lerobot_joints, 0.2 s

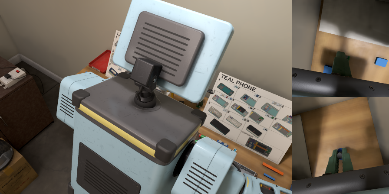R joints 64 70 -59 76 77 -47 4, 536 -570 23, 44 0 -90, 0 -100 0, 10. L joints 83 7 -76 65 55 -70 -34, 594 -11 15, 25 -19 -95, -97 -1 -25, 0. Torso joints 455. Base. Camera -305 -291 1075, 53 40 -75, 59 -81 -1
{"right_j1.pos": 63.6, "right_j2.pos": 70.5, "right_j3.pos": -58.7, "right_j4.pos": 76.3, "right_j5.pos": 77.0, "right_j6.pos": -47.5, "right_j7.pos": 4.1, "right_grip.pos": 9, "left_j1.pos": 83.2, "left_j2.pos": 7.1, "left_j3.pos": -76.3, "left_j4.pos": 64.9, "left_j5.pos": 55.3, "left_j6.pos": -69.7, "left_j7.pos": -34.2, "left_grip.pos": 0, "t1.pos": 454.5, "forward.pos": 0.0, "left.pos": 0.0, "turn_left.pos": 0.0}

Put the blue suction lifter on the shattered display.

{"right_j1.pos": 63.8, "right_j2.pos": 70.8, "right_j3.pos": -58.5, "right_j4.pos": 76.7, "right_j5.pos": 77.0, "right_j6.pos": -47.8, "right_j7.pos": 4.3, "right_grip.pos": 0, "left_j1.pos": 83.6, "left_j2.pos": 6.6, "left_j3.pos": -76.7, "left_j4.pos": 64.3, "left_j5.pos": 57.0, "left_j6.pos": -73.6, "left_j7.pos": -34.2, "left_grip.pos": 0, "t1.pos": 454.3, "forward.pos": 0.0, "left.pos": -0.1, "turn_left.pos": 0.0}
